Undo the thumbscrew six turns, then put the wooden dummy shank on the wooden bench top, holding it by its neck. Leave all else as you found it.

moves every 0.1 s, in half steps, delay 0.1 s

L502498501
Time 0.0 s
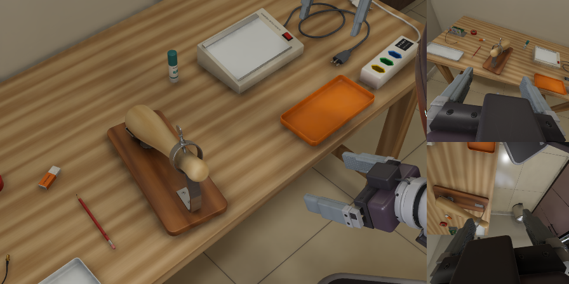C549 R554677478481593470587501450094e598564482 L541680388432544559565497576094e577587348

R502504501 L502504501
R502516501e500518500 L500518500e500518500
R500532500e501534498 L500532500e500534500
R500546500e497544500 L500544500e497544497
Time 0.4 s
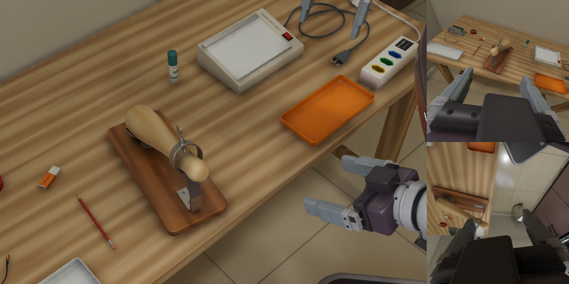C549 R554680478481594470587501450094e598566483 L541684388432544559565497576094e577589348

R502550501e495546503 L502548501e497550495
R502546501e496546502 L502546501e498548499
R502542501e500542500 L500542500e502544501
R503542500e501542498 L500542500e502542501
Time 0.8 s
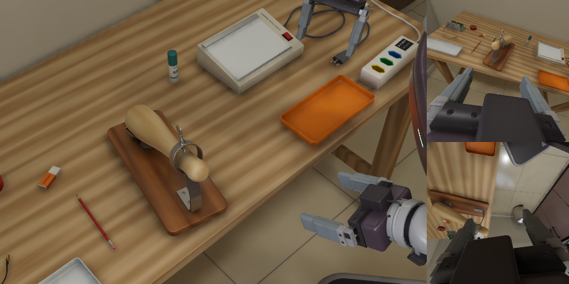C549 R554691478481594470587501450094e597576483 L541694388432544559565497576094e576600347

R503534500e508540496 L502534501e503534505
R500520500e512528494 L502520501e507520508
hold
hold
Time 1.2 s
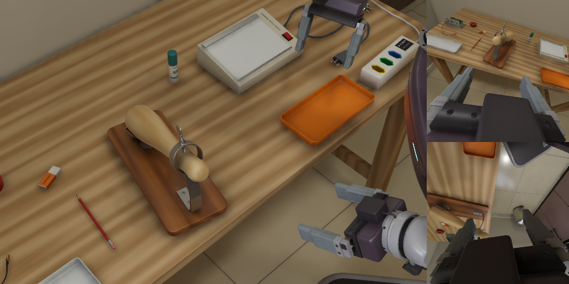C549 R554697478481594470587501450094e598584482 L540700388432544559565497576094e577607348

hold
hold
hold
R479496494500496503500
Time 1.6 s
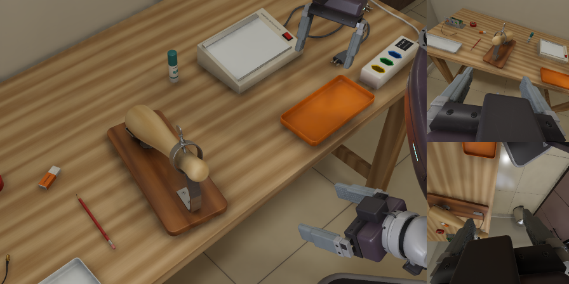C549 R554697478481594470587501450094e598584482 L540700388432544559565497576094e577607348

R456492485500490503494
R434488480501484506500
R416488476501478508483
R405488472501474511500
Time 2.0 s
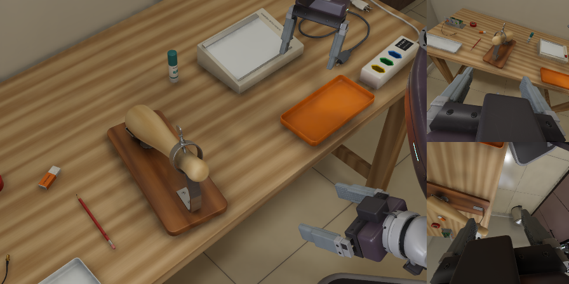C549 R543695475481593469591504458076e593585482 L541700388432544559565497576094e577607348

R400488468502470514485
R400488471502468517500
R403492471501466518487
R407494471501466518500
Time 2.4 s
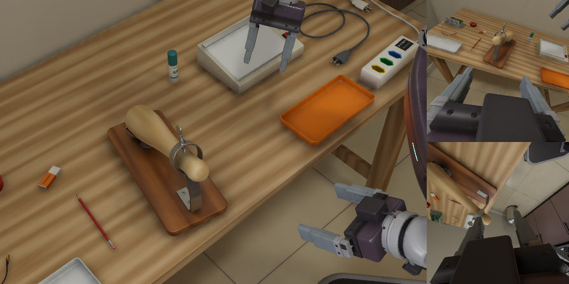C549 R521693468480592466597514481048e581589481 L540700388432544559565497576094e577607348

R410496474503466518489
R416500473503468518500
R419504473502468520500
R423510474502466520500 L503498500
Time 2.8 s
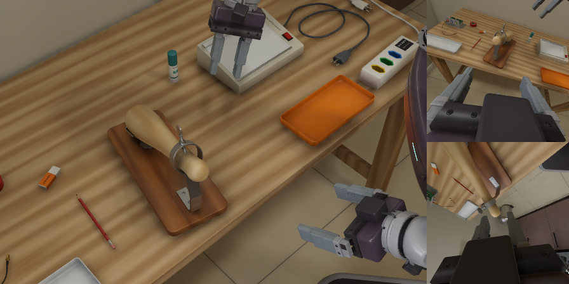C549 R501693462479590463596526506036e568596480 L540700388432544559565497576094e577607348

R429514473503468518500
R440518475503472518500
R452524477503476515497
R468526479501480511497
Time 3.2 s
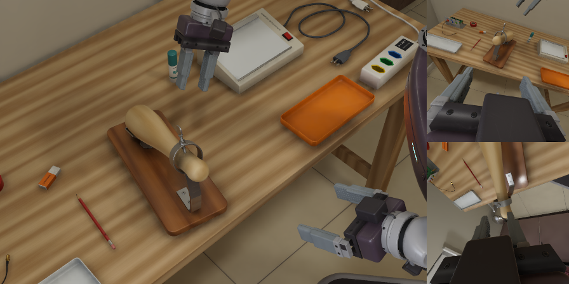C549 R486698456477589460589536529036e557605478 L540700388432544559565497576094e577607348

R481524485500486510500
R493514492
R500504497500498503500
hold
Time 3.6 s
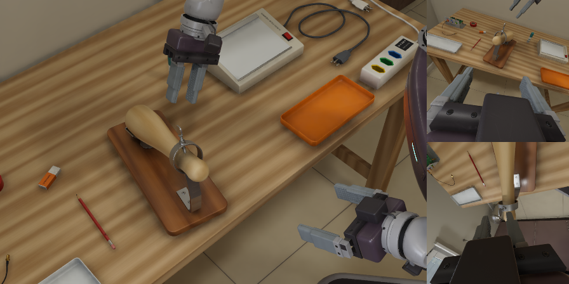C549 R482702453476588458584541537033e553611477 L540700388432544559565497576094e577607348

hold
hold
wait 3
R505496504
hold
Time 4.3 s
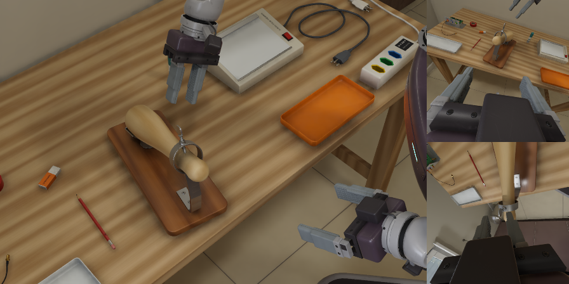C549 R482702453476588458584541537033e553611477 L540700388432544559565497576094e577607348

hold
R503498500
hold
R501500498
R499512489502498494500
R498524478503498487500
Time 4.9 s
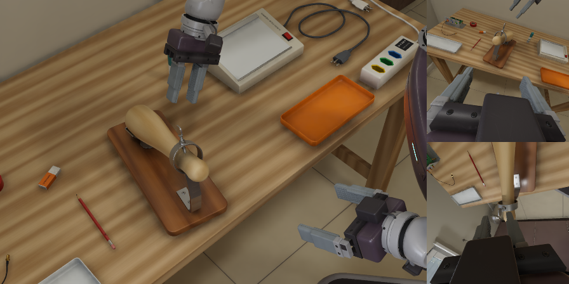C549 R483702453476588458584541537033e553611477 L540700388432544559565497576094e577607348

R497534472502498481500
R499536473502496481500
R499534479503498487500
R500530484502500491500
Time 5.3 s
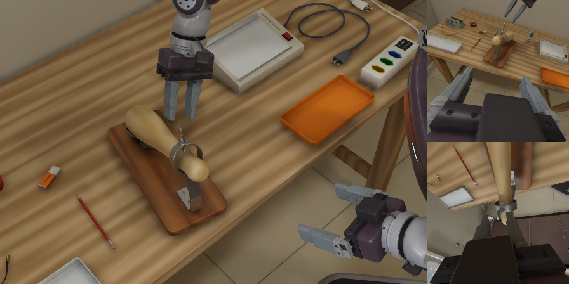C549 R482709447488591460587529540033e547619473 L540700388432544559565497576094e577607348

R502522488
R502514494500500500500
R501506498
hold
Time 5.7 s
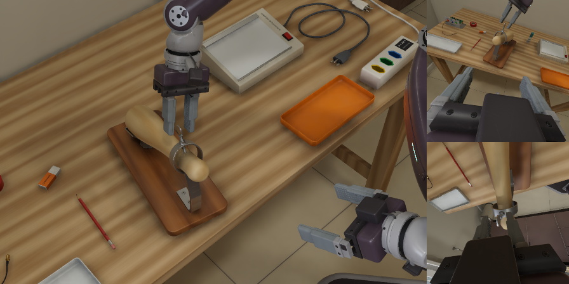C549 R481714444492592461588525540033e544624471 L540700388432544559565497576094e577607348

hold
R503498500500500500476
R503498500500492503500
R502498501504454521500
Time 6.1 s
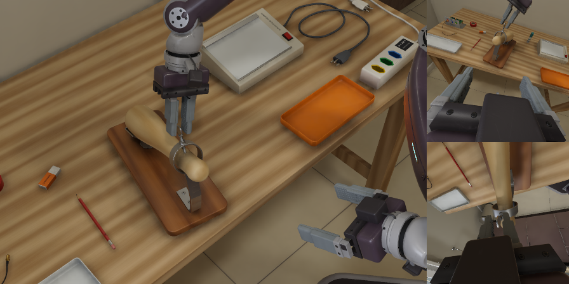C549 R481715444492592461588525541009e544624471 L540700388432544559565497576094e577607348

R503498503508412538500
R502496501510396544497
R502498501510394544500
R502498501509392546504
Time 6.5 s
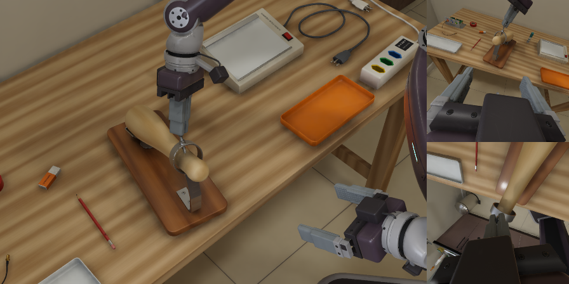C549 R481715444492592461536539585005e544624471 L540700388432544559565497576094e577607348

R502498501509392546500
R502498501509394546500
R503498503509394546500
R503498503509394546497
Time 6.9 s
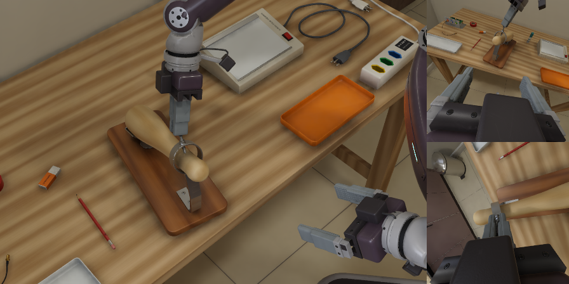C549 R481715444492592461450530581008e544625471 L540700388432544559565497576094e577607348

R503498503512394546500
R502498501512392546500
R502498501511392547504
R500498503511394547500
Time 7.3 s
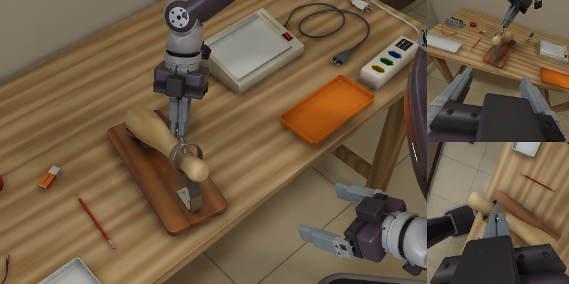C549 R481715444493592461401499516006e545626471 L540700388432544559565497576094e577607348

R500498503509402543527
R502498501507438526500
hold
R502498501500498503500
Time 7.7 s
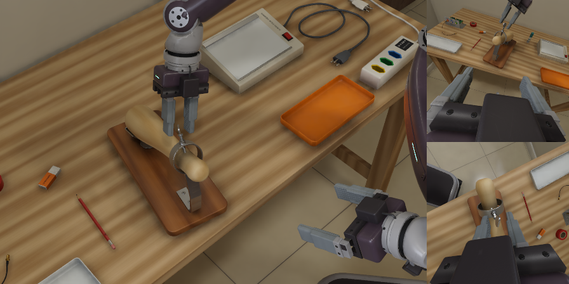C549 R481715444492592461412475459034e545627471 L540700388432544559565497576094e577607348

R503498503498508499500
R504498501495546481500
R503498500492588462500
R502498501490604456500
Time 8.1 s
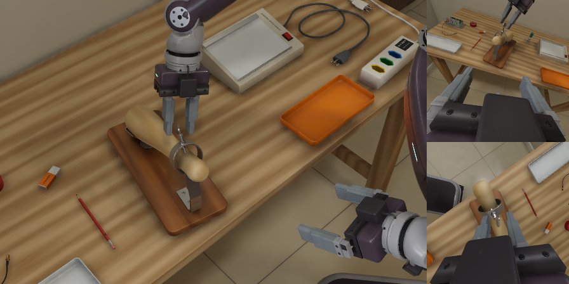C549 R481714444492592461403484482034e545626471 L540700388432544559565497576094e577607348

R502498501490606456500
R503498503490606456500
R503498503491608454500
R502498501489608453500
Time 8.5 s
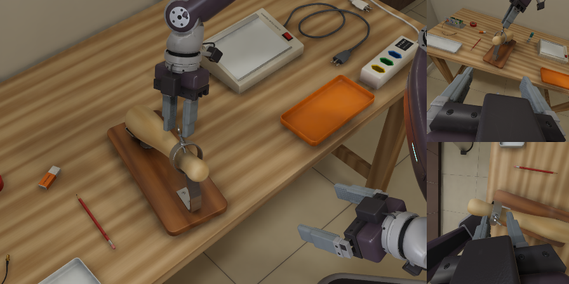C549 R481714444492592461422518559034e545625471 L540700388432544559565497576094e577607348

R503498500490606456500
R502498501490606456500
R502498501490606456500
R502498501490608456500
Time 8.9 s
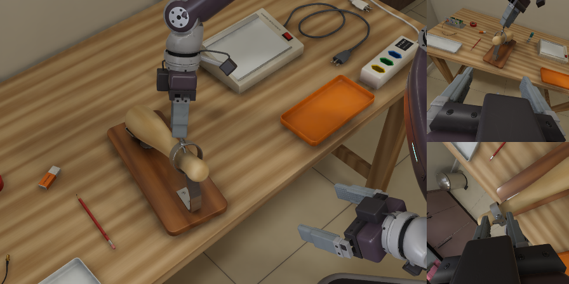C549 R481715444492592461499539592034e544625471 L540700388432544559565497576094e577607348

R504498501490608456500
R504498501490606456500
R502498501490598458475
R502498501493562474500
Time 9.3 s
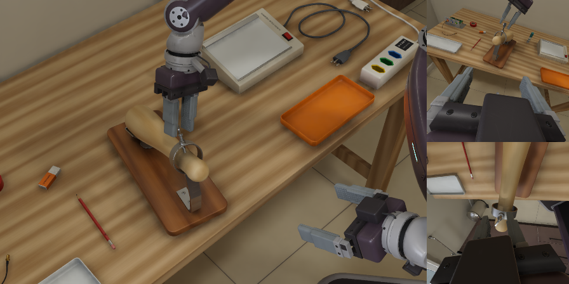C549 R481715444492592461577530556034e544624471 L540700388432544559565497576094e577607348

hold
hold
R502498501500492503500
R502498501505454519500
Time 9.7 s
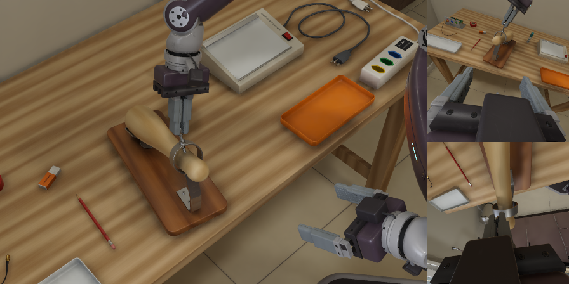C549 R481715444492592461587525541008e544624471 L540700388432544559565497576094e577607348

R502498501508414538500
R502498501509396546500
R502498501509392546500
R503498500510392544500
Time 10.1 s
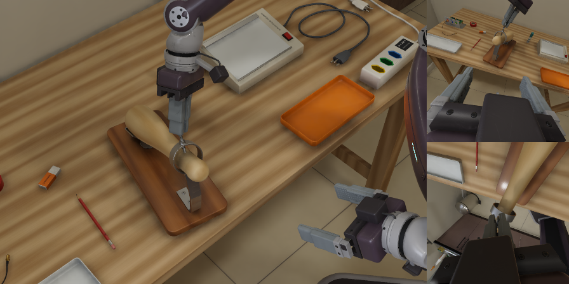C549 R481714444492592461536539585008e544625471 L540700388432544559565497576094e577607348

R504498501510394544500
R503498503509394546500
R502498501509392546500
R502498501512392546500
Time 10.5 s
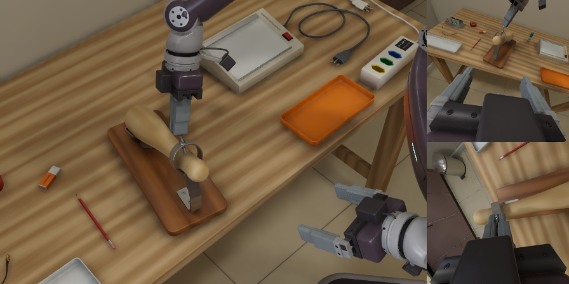C549 R481714444492592461450530581008e545625471 L540700388432544559565497576094e577607348

R503498503512394546500
R503500503509394546500
R500498503509392546500e497498500 Le502500501
R500498503509392546500
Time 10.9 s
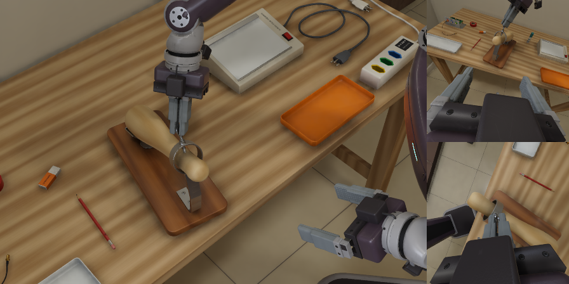C549 R481714444492592461401499516008e545626471 L540700388432544559565497576094e577607348

R500498503509402543500
R502498501507440526500
R502498501502480510500
hold
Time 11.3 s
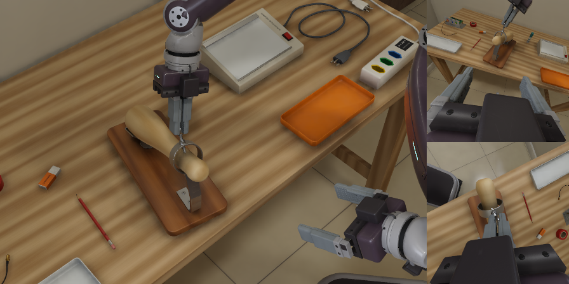C549 R481714444493592461412476459008e545626471 L540700388432544559565497576094e577607348

hold
R502498501500500500526
hold
hold
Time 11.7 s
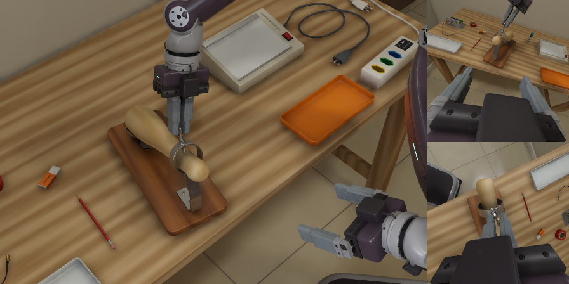C549 R481714444492592461412475459029e545626471 L540700388432544559565497576094e577607348

hold
R503498500500508497500
R503498500497546482500
R503498503492586465500
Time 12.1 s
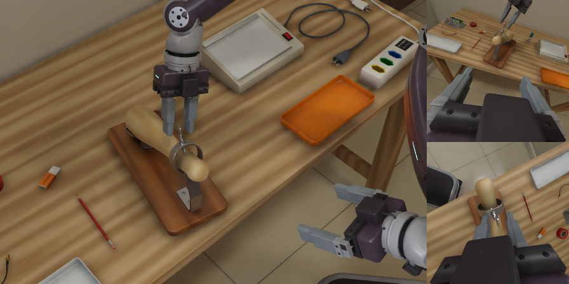C549 R481714444492592461409478466034e545626471 L540700388432544559565497576094e577607348

R503498503490604456500
R502498501488606454500
R502498501490606456500
R504500501491608454500
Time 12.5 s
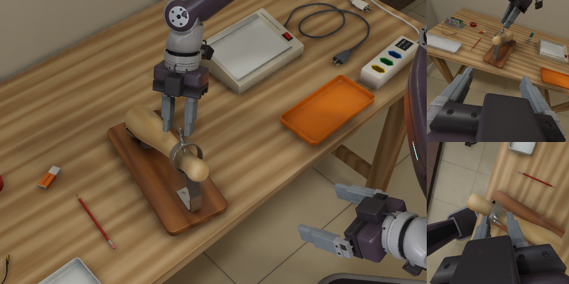C549 R481714444492592461410510542034e544625471 L540700388432544559565497576094e577607348

R503498500491608454500
R502498501490606456500
R503498503490606456500
R503498503490608456500
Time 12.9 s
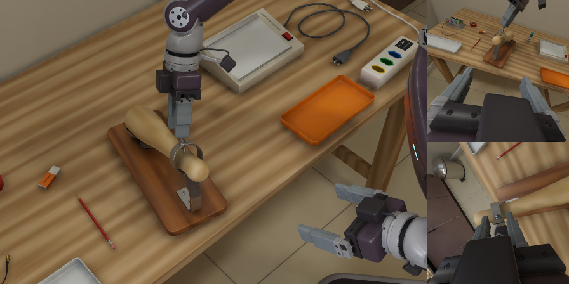C549 R481715444492592461477536590034e544625471 L540700388432544559565497576094e577607348

R503498500488606454500
R503498500488606454500
R502498501490606456500
R502498501491600460475
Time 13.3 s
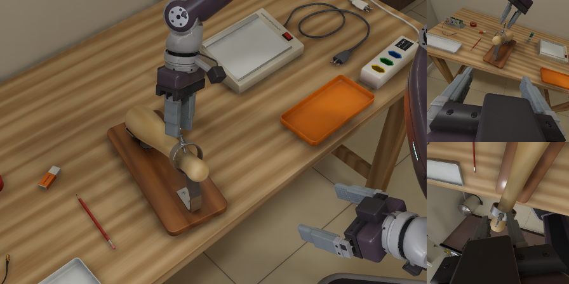C549 R481714444492592461562535570034e544624471 L540700388432544559565497576094e577607348

R502498501494562475500
R504498501498520490500
hold
R502498501500492503500
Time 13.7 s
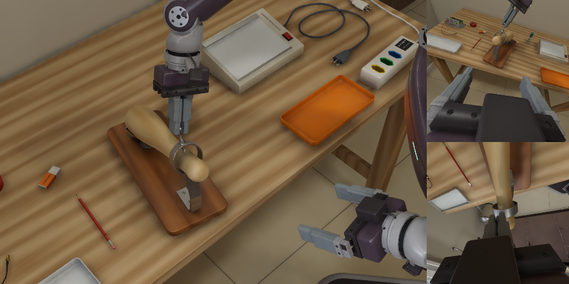C549 R481714444492592461588524541007e544624471 L540700388432544559565497576094e577607348

R502498501504454521500
R502498501508414538500
R502498501510396544500
R502498501509392546500
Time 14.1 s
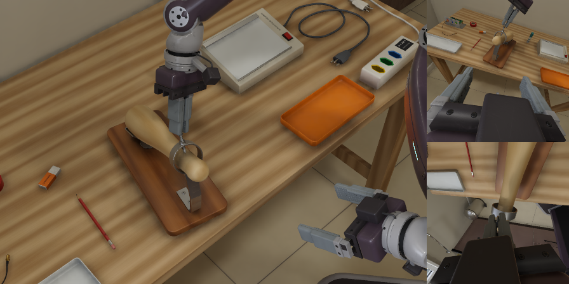C549 R481714444492592461556536575008e544624471 L540700388432544559565497576094e577607348

R502498501509392546500
R502498501509394546500
R503498503510394544500
R503498503512392546500
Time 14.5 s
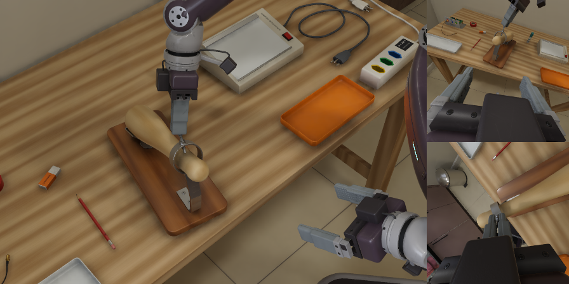C549 R481714444492592461470536589008e544625471 L540700388432544559565497576094e577607348

R502498501511392547500
R502498501509394546500
R503498503510394544500
R502498504510394544500
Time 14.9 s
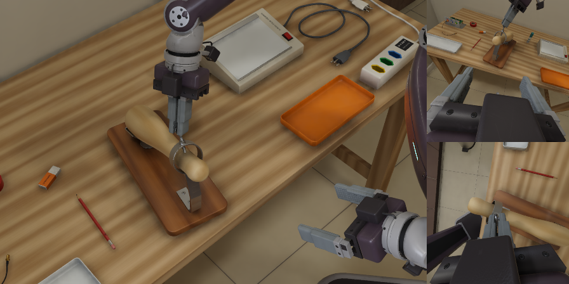C549 R481714444492592461407507536008e545625471 L540700388432544559565497576094e577607348

R500498503509392546500
R502498501509400543526
R502498501506440528500
R502498501502480510500
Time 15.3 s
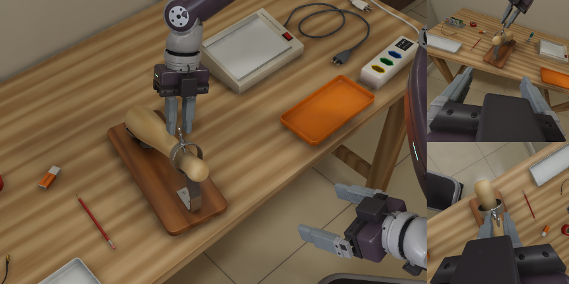C549 R481714444492592461410477463034e545626471 L540700388432544559565497576094e577607348

hold
R502498501500508497500
R502498501495546481500
R504500501490586464500
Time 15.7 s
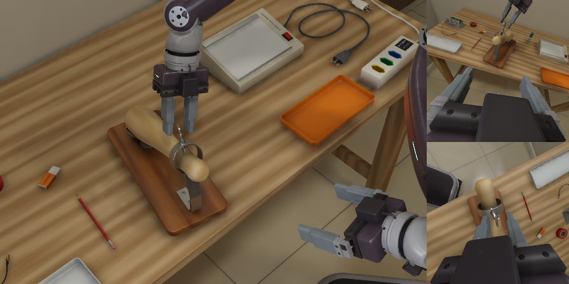C549 R481714444492592461409478466034e545626471 L540700388432544559565497576094e577607348

R504498501491604457500
R502498501491608454500
R502498501490608456500
R503498503490606456500
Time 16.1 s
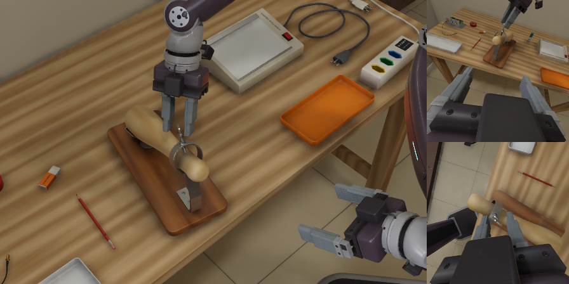C549 R481714444492592461410510543034e545625471 L540700388432544559565497576094e577607348

R502498501488606454500
R503498500488606454500
R504498501491606454500
R502498501491608454500
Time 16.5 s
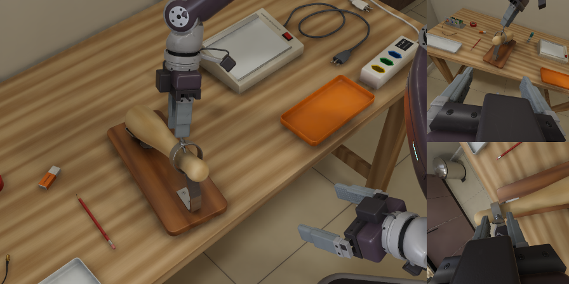C549 R481714444492592461477536590034e544625471 L540700388432544559565497576094e577607348

R502498501490608456500
R502498501490606456500
R503498503490606456500
R503498503490600458500
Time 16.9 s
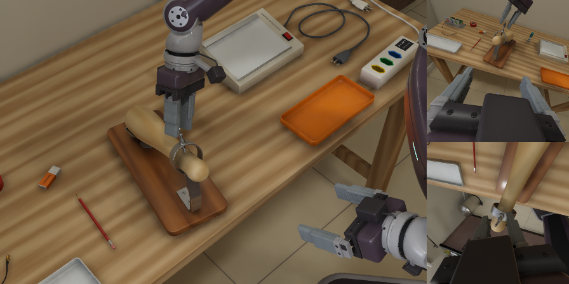C549 R481714444492592461562535571034e544624471 L540700388432544559565497576094e577607348

R503498500493562474500
hold
R502498501500502500500
hold
